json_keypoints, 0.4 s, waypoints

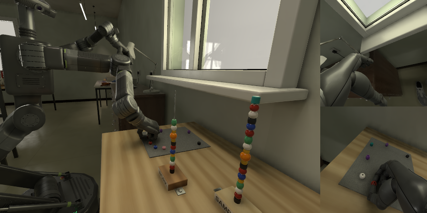R 372 -521 2, 13 28 -95, 91 -41 0, 3, tips 18 33 106, 18 58 108, 7 44 70, -10 40 62, -22 39 56. L 497 -86 362, 0 0 -100, -100 0 0, 96, tips 15 12 123, 21 -106 124, 4 -106 125, -13 -107 122, -28 -104 102. Camera -2 -1010 315, 65 72 -25, 74 -67 2
{"right": {"points": [356.4, -555.3, 116.3, 361.2, -516.6, 2.3, 382.2, -525.9, 2.3], "thumb": [17.7, 33.0, 105.9], "index": [18.3, 58.0, 107.9], "middle": [6.7, 43.9, 70.3], "ring": [-9.7, 40.1, 62.2], "little": [-21.6, 39.2, 56.4]}, "left": {"points": [497.0, -86.2, 482.3, 438.7, -86.0, 362.4, 554.7, -86.0, 362.2], "thumb": [15.1, 12.0, 123.1], "index": [21.1, -105.7, 124.2], "middle": [4.0, -106.2, 125.3], "ring": [-12.5, -106.9, 121.6], "little": [-28.1, -104.4, 102.2]}}

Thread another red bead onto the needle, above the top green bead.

{"right": {"points": [353.7, -566.1, 153.0, 359.9, -528.0, 38.9, 378.2, -536.2, 39.0], "thumb": [17.4, 34.5, 104.7], "index": [18.8, 54.9, 106.0], "middle": [6.7, 43.9, 66.8], "ring": [-9.7, 40.6, 60.0], "little": [-20.6, 40.2, 54.8]}, "left": {"points": [496.8, -85.8, 482.4, 438.6, -85.8, 362.5, 554.6, -85.7, 362.3]}}
